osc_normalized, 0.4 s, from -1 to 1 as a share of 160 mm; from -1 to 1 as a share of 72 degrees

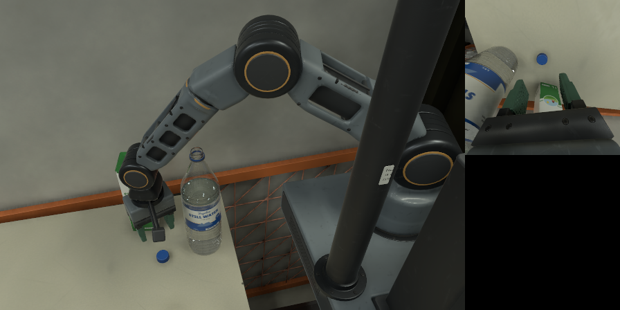R 200 482 126, 0 -1 -100, -33 94 -1, 56. Camera -385 417 850, 73 -14 -67, -20 -98 -1

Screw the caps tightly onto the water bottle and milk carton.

[-0.002, 0.002, -0.305, 0.000, -0.002, 0.118, -0.19]
